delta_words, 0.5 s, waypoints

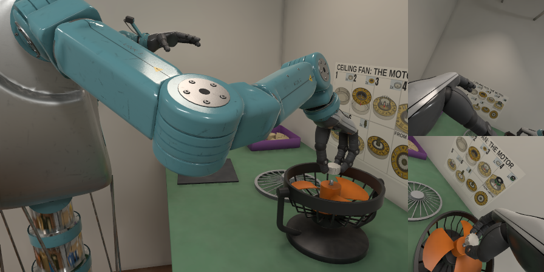R 268 252 584, 0 100 -1, 93 1 37, 24, tips 15 27 124, 24 66 125, 6 65 126. L -70 0 1007, 61 26 -75, -79 19 -58, 96, tips 15 12 123, 21 -106 124, 4 -106 125. Base. Camera 431, -1 30 96, 100 2 0

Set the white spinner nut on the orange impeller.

R right 1 up 1 ccw 54 close 15t500508498i500497499m500496498 L right 0 B500500500
